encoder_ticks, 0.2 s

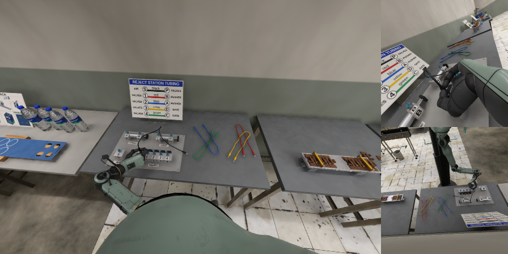R joints -44 16 82 -71 -96 158, 625 182 81, 89 -15 -43, -16 -99 1, 0, tips 24 42 130, 27 67 131, 8 54 76, -14 52 67. Torso joints 670. Base. Head -15 48. Camera 107 -20 799, 65 -17 -74, -26 -97 0
1548,2226,2982,1244,959,3840,0,24,42,130,27,67,131,8,54,76,-14,52,67,670,0,0,2048,1880,2593

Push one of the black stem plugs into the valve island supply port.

1544,2226,2983,1249,951,3830,0,25,62,119,29,48,117,8,54,76,-14,52,67,670,0,0,2048,1880,2593
